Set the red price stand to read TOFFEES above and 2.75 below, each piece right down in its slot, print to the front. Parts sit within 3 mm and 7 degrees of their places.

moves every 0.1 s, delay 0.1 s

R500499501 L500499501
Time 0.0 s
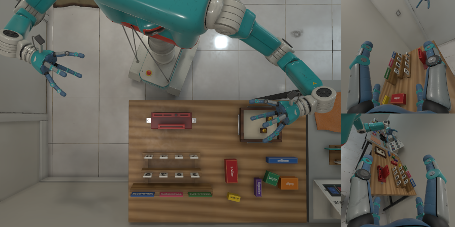C589 R414679286588515455453510412126t500427623i572500623m500572623r428500623e352720361 L576685247407515466464491593126t500573623i573500623m500427623r427500623e612723320

B505500497
B517500489
B532499478
L497500495 B543499470
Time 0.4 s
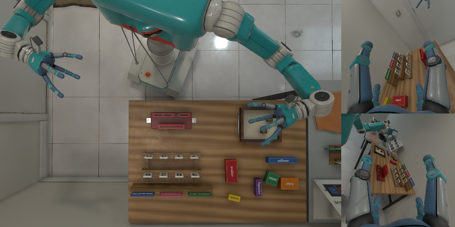C589 R411679283587515453451509413126t500427623i572500623m500572623r428500623e350720359 L573684241407514467466491593126t500573623i573500623m500427623r427500623e610723315

B549499466
B550498465
B543498473
B532497485
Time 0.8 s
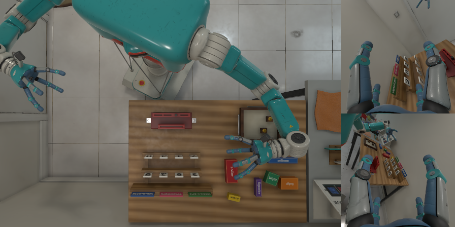C589 R394680271581515444442510419126t500427623i572500623m500572623r428500623e342720354 L550685212404515477476491597126t500573623i573500623m500427623r427500623e597723284

L503498503 B516497496
hold
hold
hold
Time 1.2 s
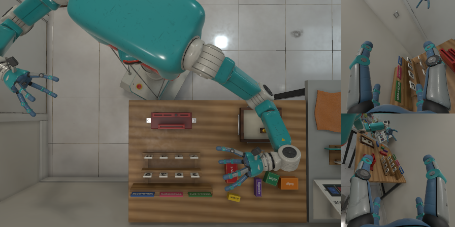C589 R391679268580515443441510420126t500427623i572500623m500572623r428500623e339720351 L546684206403514479478491597126t500573623i573500623m500427623r427500623e591723272

hold
hold
hold
hold
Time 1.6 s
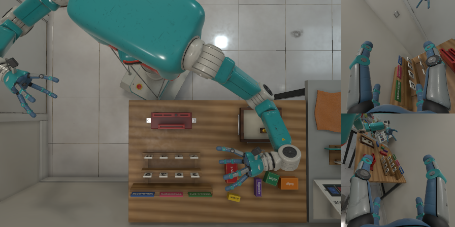C589 R391679267581515443441510420126t500427623i572500623m500572623r428500623e339720350 L546685206403515479477491597126t500573623i573500623m500427623r427500623e591723273

hold
hold
B500500500
R500496501 L500496501
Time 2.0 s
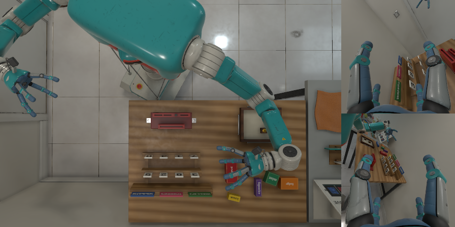C589 R391680267581515443441510420126t500427623i572500623m500572623r428500623e339720350 L546685206403515479477491597126t500573623i573500623m500427623r427500623e591723273

R500489501e499490502 L500490501e496495497
R500482500e500481503 L500482500e493489495
R501477501e500477502 L501477501e494483496
R501473501e499474501 L501473501e497480495
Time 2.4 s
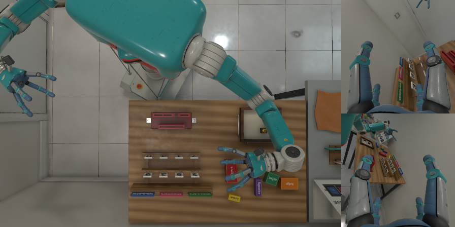C589 R391674267581515443441510420126t500427623i572500623m500572623r428500623e339715351 L546679206403514479477491597126t500573623i573500623m500427623r427500623e590720272

R500474500e499475500 L500474500e498479496
R500477500e500477501 L500476500e498480498
R500478501e501479502 L500478501e498481499
R500477501e500478501 L501478501e498481499
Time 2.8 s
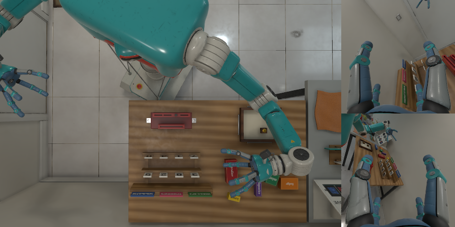C589 R391663267581515443441510420126t500427623i572500623m500572623r428500623e339704351 L546668206403515479477491597126t500573623i573500623m500427623r427500623e589711270

R500479501e500479501 L500479500e498482499
R500481500e501481502 L500480500e498482499
R500480500e501480501 L500479500e498482499
R501479501e500479501 L500479501e498481499
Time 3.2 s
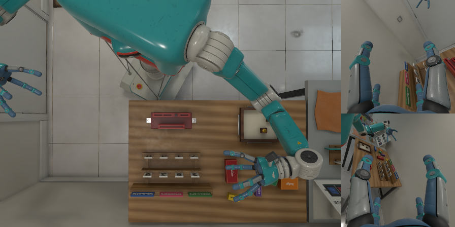C589 R391654267581515443441510420126t500427623i572500623m500572623r428500623e339695351 L546659206403515479477491597126t500573623i573500623m500427623r427500623e588702269

R501480501e500480502 L501480501e498482500
R500485500e502483503 L501485500e497485501
R500491500e502490502 L500491500e497491501
hold
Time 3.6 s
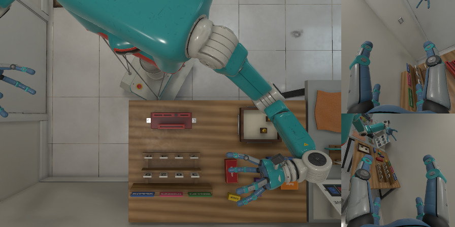C589 R391647267581515443441510420126t500427623i572500623m500572623r428500623e339686352 L546652206403514479477491597126t500573623i573500623m500427623r427500623e587694269

hold
hold
hold
L499500500t500499500i499500500m500501500r501500500
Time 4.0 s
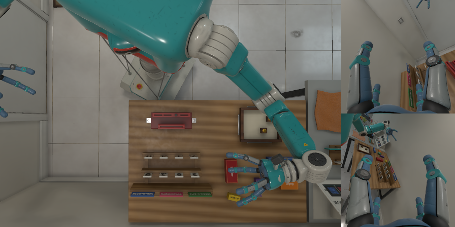C589 R391647267581515443441510420126t500427623i572500623m500572623r428500623e339685352 L546652206403515479477491597126t500573623i573500623m500427623r427500623e587694269

L492506498t500491500i491500500m500509500r509500500
L483513496502500499500t500488500i488500500m500512500r512500500
L473520493506499496500t500489500i489500500m500511500r511500500
L465526490509498494500t500492500i489500500m500511500r511500500
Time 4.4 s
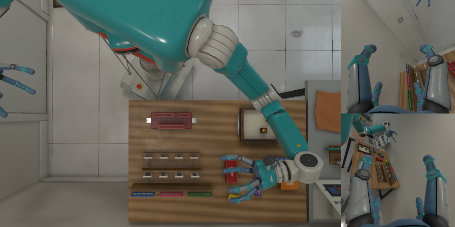C589 R391647267581515443441510420126t500427623i572500623m500572623r428500623e339685352 L540657204404517479477488597112t500563623i563500624m500437624r437500624e585695269

L462528489511499492500t500494500i489500500m500511500r511500500
L462529489512499492500t500495500i489500500m500511500r511500500
L462529489512498492500t500495500i489500500m500511500r511500500
L461529489513498492500t500494500i489500500m500511500r511500500
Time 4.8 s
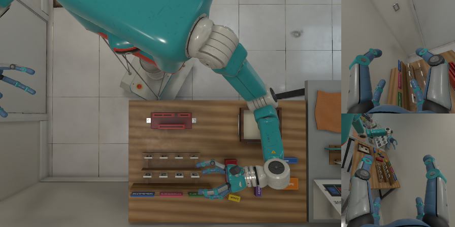C589 R391647267581515443441510420126t500427623i572500623m500572623r428500623e339685352 L523671199407531481473475593092t500555624i551500623m500449623r449500623e583697267

L462529489513498492500t500492500i489500500m500511500r511500500
L461530488512498491500t500491500i488500500m500512500r512500500
L461530488512498491500t500491500i494500500m500506500r506500500
L462529489512498492500t500492500i495500500m500505500r505500500
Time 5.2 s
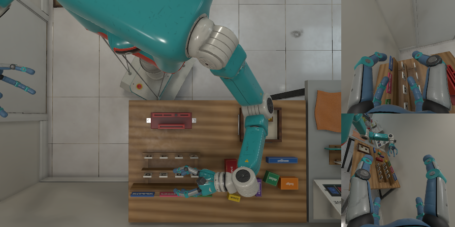C589 R391647267581515443441510420126t500427623i572500623m500572623r428500623e339685352 L506685193412546487466461586070t500546624i538500624m500462624r462500624e579696260

L462529489512498492500t500489500i496500500m500504500r504500500e476501477
L462529489512498492500t500493499i486500497m500514497r514500497
L462531489512499492500t500497500i498500500m500502500r502500500
L464533489511499492500t500493498i493500498m500507498r507500498
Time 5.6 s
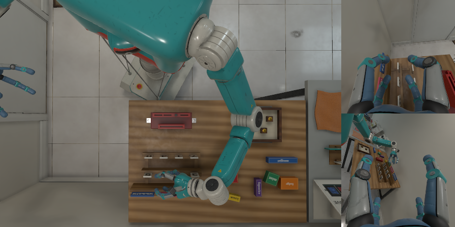C589 R391647267581515443441510420126t500427623i572500623m500572623r428500623e339685352 L489699188419559495459450576051t500535623i530500623m500470623r470500623e569695250

L469536491507499495500t500498500i504500501m500496501r496500501
L475537493503499498500
L485533497
L493525499
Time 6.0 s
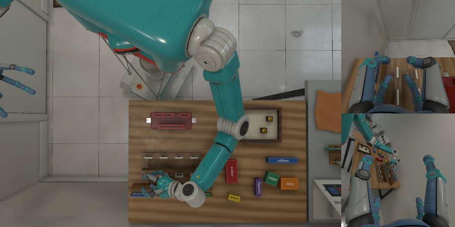C589 R391647267581515443441510420126t500427623i572500623m500572623r428500623e339685352 L476716184423564500455446571051t500533623i531500623m500469623r469500623e557697244

L498514500
Li501500500m500499500r499500500
hold
hold
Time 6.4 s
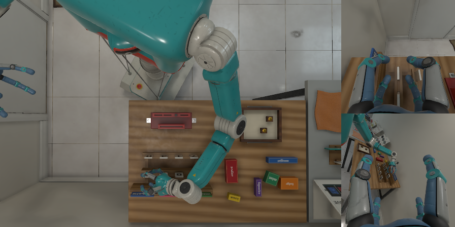C589 R391647267581515443441510420126t500427623i572500623m500572623r428500623e339685352 L475721184423564500455446571052t500533623i533500623m500467623r467500623e555699245

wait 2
L501497501
L501496501
Le497502501
hold
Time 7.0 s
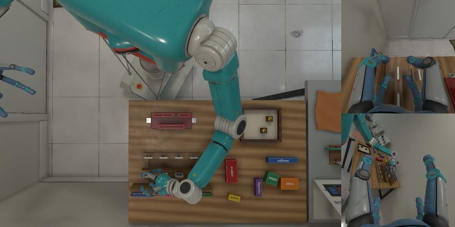C589 R391647267581515443441510420126t500427623i572500623m500572623r428500623e339685352 L475721184423564499454446571052t500533623i533500623m500467623r467500623e555699245

hold
L501511501501500500500t500496500i495500500m500505500r505500500
L501523501502499499500t500495500
L501529501t500495500i495500500m500505500r505500500
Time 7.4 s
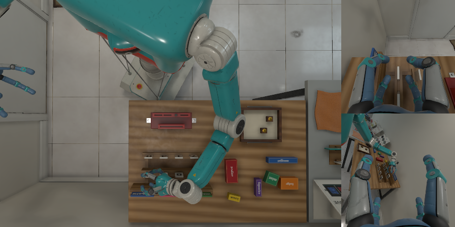C589 R391647267581515443441510420126t500427623i572500623m500572623r428500623e339685352 L476723184423564500454446571051t500532623i532500623m500468623r468500623e554700245

L501530500t500495500i495500500m500505500r505500500
L501525501t500495500i495500500m500505500r505500500
L501517501t500495500i495500500m500505500r505500500
L501508501t500495500i495500500m500505500r505500500
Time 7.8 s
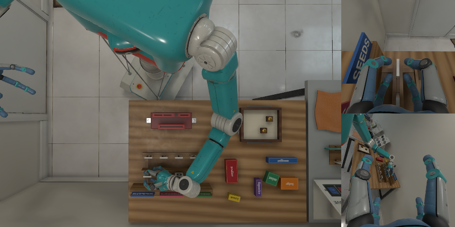C589 R391647267581515443441510420126t500427623i572500623m500572623r428500623e339685352 L476736184424565500453445570038t500526623i526500623m500474623r474500623e552703248

Lt500495500i495500500m500505500r505500500
Lt500495500i495500500m500505500r505500500
Lt500495500i494500500m500506500r506500500
Lt500495500i494500500m500506500r506500500
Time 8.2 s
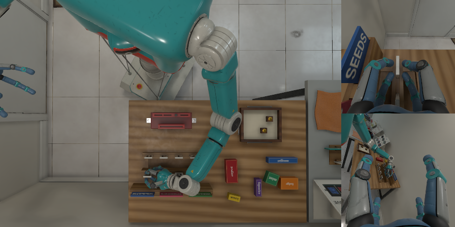C589 R391647267581515443441510420126t500427623i572500623m500572623r428500623e339685352 L476738185424565500453445570027t500520623i521500623m500479623r479500623e552704248

Lt500495500i494500500m500506500r506500500
Lt500495500i494500500m500506500r506500500
Lt500495500i494500500m500506500r506500500
Lt500495500i494500499m500506499r506500499
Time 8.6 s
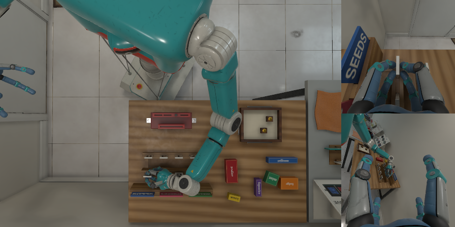C589 R391647267581515443441510420126t500427623i572500623m500572623r428500623e339685352 L476738185424565500453445570014t500514623i514500624m500486624r486500624e552704248

Lt500500499i498500499m500502499r506500499
Lt500497498i494500497m500506497r506500497
Lt500492495i488500493m500512493r512500493
Lt500488494i482500490m500518490r516500490
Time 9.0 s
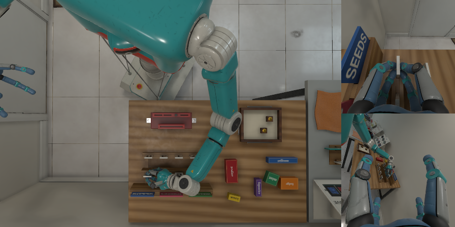C589 R391647267581515443441510420126t500427623i572500623m500572623r428500623e339685352 L476738184424565500453445570011t500512623i512500624m500488624r489500624e552704248

Lm500517490r516500490
hold
hold
L500491500
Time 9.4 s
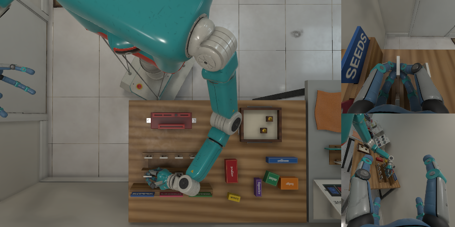C589 R391647267581515443441510420126t500427623i572500623m500572623r428500623e339685352 L476738184424565500453445570007t500510622i510500623m500490623r490500623e552704248

L500483500
L501476501
L502473506e506497499
L503474521
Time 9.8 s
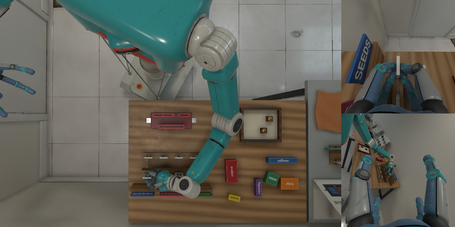C589 R391647267581515443441510420126t500427623i572500623m500572623r428500623e339685352 L476732184424565500453446570007t500510622i510500623m500490623r490500623e554702247

L506478536501500501500
L508486546501500502500
L508493551500500503500
L508497553500500503500e524513539
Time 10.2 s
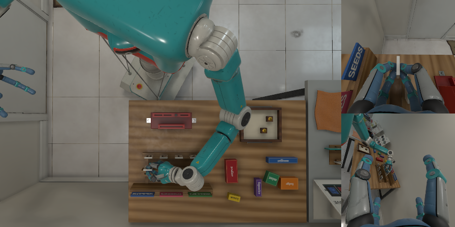C589 R391647267581515443441510420126t500427623i572500623m500572623r428500623e339685352 L478723198423564500454444569007t500510622i510500623m500490623r490500623e562704254

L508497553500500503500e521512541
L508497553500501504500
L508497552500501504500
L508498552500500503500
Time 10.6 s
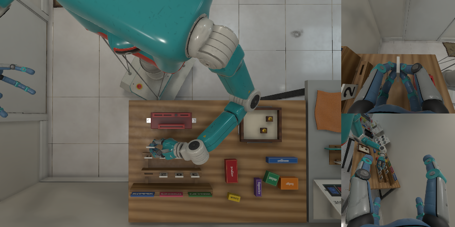C589 R391647267581515443441510420126t500427623i572500623m500572623r428500623e339685352 L481722221420560500456443569006t500510622i510500623m500490623r491500623e573708272

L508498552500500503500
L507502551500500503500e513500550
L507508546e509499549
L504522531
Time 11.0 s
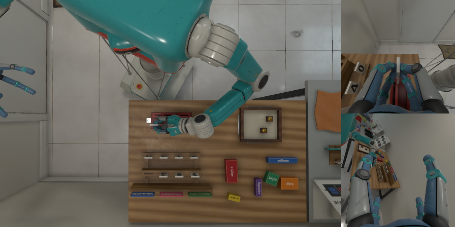C589 R391647267581515443441510420126t500427623i572500623m500572623r428500623e339685352 L485723244418557499459441569006t500510622i510500623m500490623r491500623e580709293

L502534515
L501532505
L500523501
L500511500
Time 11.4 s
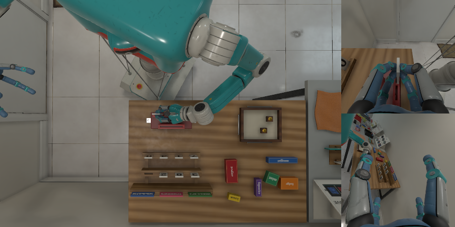C589 R391647267581515443441510420126t500427623i572500623m500572623r428500623e339685352 L486735253417557499459441569006t500510622i510500623m500490623r491500623e581709305

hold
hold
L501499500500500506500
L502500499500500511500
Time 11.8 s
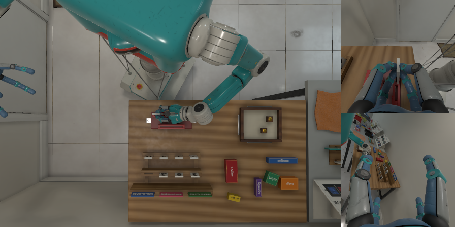C589 R391647267581515443441510420126t500427623i572500623m500572623r428500623e339685352 L486738253418557500459441569006t500510622i510500623m500490623r491500623e580709306

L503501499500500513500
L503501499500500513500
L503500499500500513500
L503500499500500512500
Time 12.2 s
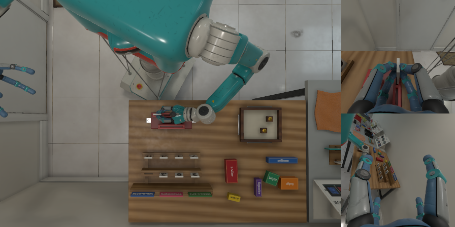C589 R391647267581515443441510420126t500427623i572500623m500572623r428500623e339685352 L487738253409541500471434569006t500510622i510500623m500490623r491500623e580709310

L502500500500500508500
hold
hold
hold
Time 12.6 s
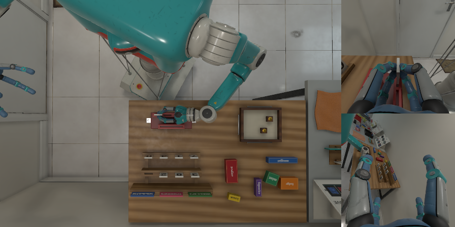C589 R391647267581515443441510420126t500427623i572500623m500572623r428500623e339685352 L487738253404529500479431570006t500510622i510500623m500490623r491500623e578710312

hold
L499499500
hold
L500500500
